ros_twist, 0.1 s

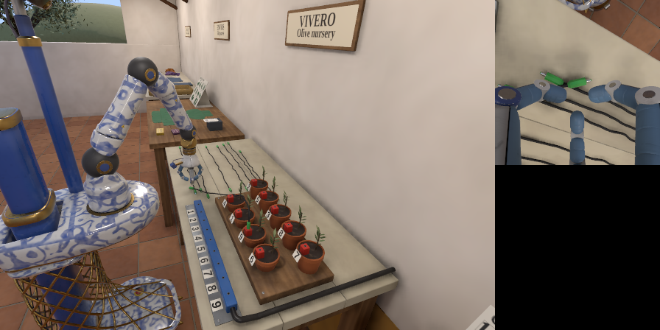R 401 145 46, -1 -1 -100, 17 98 -1, 30, tips 0 -23 132, 20 12 133, -20 11 132. Base. Camera 143 -928 680, 41 79 -45, 89 -45 3

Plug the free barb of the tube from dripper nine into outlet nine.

twist: {linear: {x: -0.008, y: -0.006, z: -0.110}, angular: {x: 0.00, y: 0.00, z: 0.00}}
gripper: {position: 0.030}
thumb: {thumb_x: 0.000, thumb_y: 0.000, thumb_z: 0.000}
index: {index_x: 0.000, index_y: 0.000, index_z: 0.000}
middle: {middle_x: 0.000, middle_y: 0.000, middle_z: 0.000}
cmd_vel: {linear: {x: 0.000, y: 0.000}, angular: {z: 0.00}}
